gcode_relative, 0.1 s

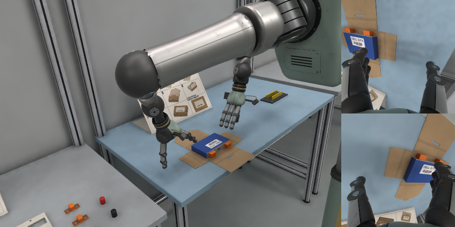R 401 -15 71, -2 32 -95, -36 88 31, 126, tips 0 -85 140, 23 83 141, 0 83 141, -23 83 141. L 398 311 82, 0 -37 -93, -1 93 -37, 126, tips 0 76 145, 23 -74 147, 0 -74 147, -23 -74 147. Base. Camera -286 848 649, 72 -55 -42, -64 -77 -9

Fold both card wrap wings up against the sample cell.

T1 G91 G1 X0.0 Y-11.8 Z0.2 A0.7 B1.6 C-5.9 S126.1
T2 G91 G1 X0.3 Y-6.3 Z-4.2
